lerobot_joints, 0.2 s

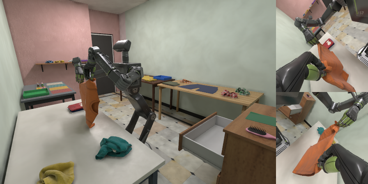R joints 64 46 -32 109 100 -97 -33, 419 -174 1125, 12 0 -99, 0 100 0, 0, tips 16 40 125, 21 52 126, 5 49 126, -13 47 121, -28 49 110. L joints 82 37 -43 104 103 -97 -23, 418 107 1196, 12 1 -99, 1 100 1, 0, tips 14 -38 125, 21 -52 126, 5 -53 127, -13 -47 121, -28 -49 110. Torso joints 457. Base. Camera 765 1154 1370, -59 -76 -27, -79 61 -2
{"right_j1.pos": 63.9, "right_j2.pos": 45.5, "right_j3.pos": -31.8, "right_j4.pos": 109.2, "right_j5.pos": 100.0, "right_j6.pos": -97.5, "right_j7.pos": -33.1, "right_grip.pos": 0, "right_thumb_x.pos": 15.7, "right_thumb_y.pos": 39.9, "right_thumb_z.pos": 124.7, "right_index_x.pos": 20.8, "right_index_y.pos": 52.2, "right_index_z.pos": 126.0, "right_middle_x.pos": 5.1, "right_middle_y.pos": 48.8, "right_middle_z.pos": 126.0, "right_ring_x.pos": -12.5, "right_ring_y.pos": 47.1, "right_ring_z.pos": 121.2, "right_little_x.pos": -27.9, "right_little_y.pos": 48.9, "right_little_z.pos": 109.5, "left_j1.pos": 82.1, "left_j2.pos": 36.6, "left_j3.pos": -42.5, "left_j4.pos": 103.9, "left_j5.pos": 103.3, "left_j6.pos": -96.8, "left_j7.pos": -22.8, "left_grip.pos": 0, "left_thumb_x.pos": 14.4, "left_thumb_y.pos": -38.2, "left_thumb_z.pos": 125.5, "left_index_x.pos": 20.9, "left_index_y.pos": -52.5, "left_index_z.pos": 126.1, "left_middle_x.pos": 4.5, "left_middle_y.pos": -53.1, "left_middle_z.pos": 127.1, "left_ring_x.pos": -12.6, "left_ring_y.pos": -47.1, "left_ring_z.pos": 121.3, "left_little_x.pos": -28.0, "left_little_y.pos": -49.0, "left_little_z.pos": 109.5, "t1.pos": 456.5, "forward.pos": 0.0, "left.pos": 0.0, "turn_left.pos": 0.0}

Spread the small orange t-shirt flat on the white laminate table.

{"right_j1.pos": 62.0, "right_j2.pos": 44.8, "right_j3.pos": -32.7, "right_j4.pos": 107.0, "right_j5.pos": 96.7, "right_j6.pos": -95.5, "right_j7.pos": -37.4, "right_grip.pos": 0, "right_thumb_x.pos": 20.5, "right_thumb_y.pos": 79.5, "right_thumb_z.pos": 102.5, "right_index_x.pos": 19.1, "right_index_y.pos": 29.2, "right_index_z.pos": 114.7, "right_middle_x.pos": 5.1, "right_middle_y.pos": 37.0, "right_middle_z.pos": 118.7, "right_ring_x.pos": -12.5, "right_ring_y.pos": 47.3, "right_ring_z.pos": 121.6, "right_little_x.pos": -27.8, "right_little_y.pos": 48.9, "right_little_z.pos": 109.5, "left_j1.pos": 79.9, "left_j2.pos": 36.5, "left_j3.pos": -43.3, "left_j4.pos": 102.5, "left_j5.pos": 100.2, "left_j6.pos": -95.1, "left_j7.pos": -26.7, "left_grip.pos": 0, "left_thumb_x.pos": 20.4, "left_thumb_y.pos": -81.1, "left_thumb_z.pos": 101.7, "left_index_x.pos": 19.0, "left_index_y.pos": -29.1, "left_index_z.pos": 114.2, "left_middle_x.pos": 4.8, "left_middle_y.pos": -38.3, "left_middle_z.pos": 119.4, "left_ring_x.pos": -12.6, "left_ring_y.pos": -47.2, "left_ring_z.pos": 121.6, "left_little_x.pos": -27.9, "left_little_y.pos": -49.6, "left_little_z.pos": 109.5, "t1.pos": 456.5, "forward.pos": -0.1, "left.pos": 0.0, "turn_left.pos": 0.0}
